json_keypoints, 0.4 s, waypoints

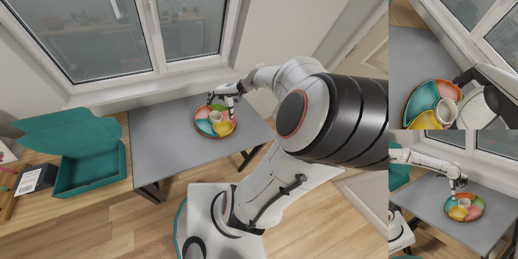R 566 0 187, 1 0 -100, 71 71 1, 136, tips 21 -16 175, 34 149 177, 9 149 178, -14 57 94, -30 55 85. Base. Camera 15 156 727, 60 -1 -80, -1 -100 0
{"arm": {"points": [563.8, 0.1, 307.0, 510.2, -55.6, 186.5, 620.9, 54.8, 187.6], "thumb": [21.4, -16.1, 174.8], "index": [33.7, 148.6, 177.1], "middle": [9.1, 148.8, 177.9], "ring": [-13.7, 56.9, 93.6], "little": [-30.2, 55.4, 84.7]}, "base": [0.0, 0.0, 0.000]}

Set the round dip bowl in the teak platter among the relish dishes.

{"arm": {"points": [530.2, 0.6, 306.3, 475.1, -55.0, 186.4, 585.5, 55.6, 186.3], "thumb": [21.5, -16.2, 174.8], "index": [33.6, 147.9, 177.4], "middle": [9.1, 149.0, 177.9], "ring": [-13.7, 57.1, 93.6], "little": [-29.9, 55.3, 84.7]}}
